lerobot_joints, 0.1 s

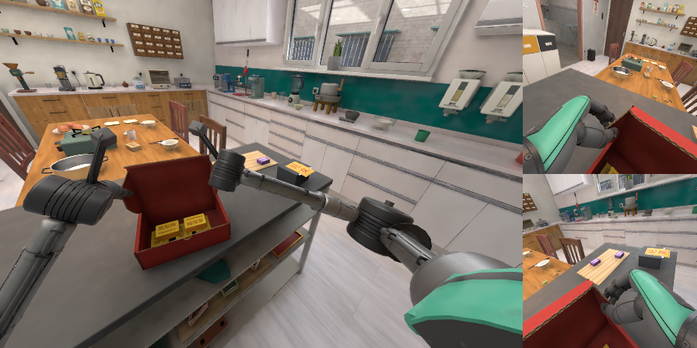R joints 66 38 -58 116 15 -94 127, 596 -116 175, 62 37 -69, 54 -84 3, 0, tips 18 39 124, 24 56 126, 6 51 124, -10 42 56, -22 42 51. L joints 42 17 -31 117 -7 -97 101, 588 111 174, 61 -38 -69, -54 -84 -1, 0, tips 17 -42 124, 24 -58 126, 6 -55 123, -10 -42 57, -22 -42 51. Torso joints 238. Base. Head -25 25. Camera 142 -39 462, 76 -38 -53, -42 -91 6
{"right_j1.pos": 66.2, "right_j2.pos": 38.1, "right_j3.pos": -57.5, "right_j4.pos": 115.6, "right_j5.pos": 15.4, "right_j6.pos": -94.3, "right_j7.pos": 127.2, "right_grip.pos": 0, "right_thumb_x.pos": 18.5, "right_thumb_y.pos": 39.3, "right_thumb_z.pos": 124.1, "right_index_x.pos": 24.1, "right_index_y.pos": 55.7, "right_index_z.pos": 125.6, "right_middle_x.pos": 6.2, "right_middle_y.pos": 51.4, "right_middle_z.pos": 123.5, "right_ring_x.pos": -10.1, "right_ring_y.pos": 42.2, "right_ring_z.pos": 56.1, "right_little_x.pos": -21.8, "right_little_y.pos": 41.7, "right_little_z.pos": 50.9, "left_j1.pos": 42.4, "left_j2.pos": 16.7, "left_j3.pos": -31.1, "left_j4.pos": 117.0, "left_j5.pos": -7.0, "left_j6.pos": -96.9, "left_j7.pos": 101.4, "left_grip.pos": 0, "left_thumb_x.pos": 17.3, "left_thumb_y.pos": -42.3, "left_thumb_z.pos": 123.9, "left_index_x.pos": 24.1, "left_index_y.pos": -57.5, "left_index_z.pos": 126.3, "left_middle_x.pos": 6.1, "left_middle_y.pos": -55.2, "left_middle_z.pos": 122.6, "left_ring_x.pos": -10.0, "left_ring_y.pos": -41.8, "left_ring_z.pos": 56.5, "left_little_x.pos": -21.9, "left_little_y.pos": -41.7, "left_little_z.pos": 51.3, "t1.pos": 238.4, "forward.pos": 0.0, "left.pos": 0.0, "turn_left.pos": 0.0, "pan.pos": -25.0, "tilt.pos": 25.0}

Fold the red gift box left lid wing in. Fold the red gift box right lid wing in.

{"right_j1.pos": 66.8, "right_j2.pos": 35.4, "right_j3.pos": -60.9, "right_j4.pos": 116.1, "right_j5.pos": 11.4, "right_j6.pos": -97.7, "right_j7.pos": 131.9, "right_grip.pos": 0, "right_thumb_x.pos": 16.1, "right_thumb_y.pos": 53.1, "right_thumb_z.pos": 118.9, "right_index_x.pos": 21.6, "right_index_y.pos": 45.4, "right_index_z.pos": 121.3, "right_middle_x.pos": 6.0, "right_middle_y.pos": 49.7, "right_middle_z.pos": 122.8, "right_ring_x.pos": -10.7, "right_ring_y.pos": 42.5, "right_ring_z.pos": 55.7, "right_little_x.pos": -21.2, "right_little_y.pos": 40.9, "right_little_z.pos": 51.6, "left_j1.pos": 42.1, "left_j2.pos": 15.8, "left_j3.pos": -35.2, "left_j4.pos": 117.4, "left_j5.pos": -12.0, "left_j6.pos": -98.0, "left_j7.pos": 106.0, "left_grip.pos": 0, "left_thumb_x.pos": 17.6, "left_thumb_y.pos": -56.6, "left_thumb_z.pos": 118.3, "left_index_x.pos": 21.5, "left_index_y.pos": -43.9, "left_index_z.pos": 121.5, "left_middle_x.pos": 6.1, "left_middle_y.pos": -54.2, "left_middle_z.pos": 122.8, "left_ring_x.pos": -10.2, "left_ring_y.pos": -42.5, "left_ring_z.pos": 55.9, "left_little_x.pos": -21.5, "left_little_y.pos": -41.7, "left_little_z.pos": 51.2, "t1.pos": 237.9, "forward.pos": 0.1, "left.pos": 0.1, "turn_left.pos": 0.0, "pan.pos": -25.0, "tilt.pos": 25.0}
